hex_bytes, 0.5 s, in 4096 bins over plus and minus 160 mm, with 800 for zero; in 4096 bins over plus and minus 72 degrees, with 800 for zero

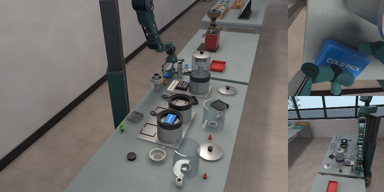R 168 981 1896, -16 97 -18, -64 -24 -73, 60, tips 0 19 124, 42 24 153, -42 24 153. Base. Camera 1008, -3 54 84, 100 5 0

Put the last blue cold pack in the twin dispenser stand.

7FD7E685E80080080098080080181C800800800800800800800800800
